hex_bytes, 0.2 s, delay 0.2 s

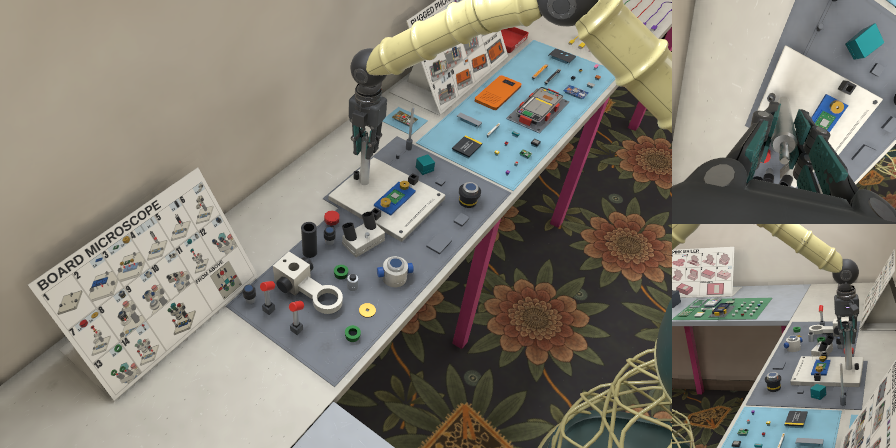R 77 1060 1268, 0 100 -1, 86 -1 -51, 22. Camera 1204, 0 73 68, 100 0 0

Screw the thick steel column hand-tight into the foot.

8018027F880D7FCDA7E3B
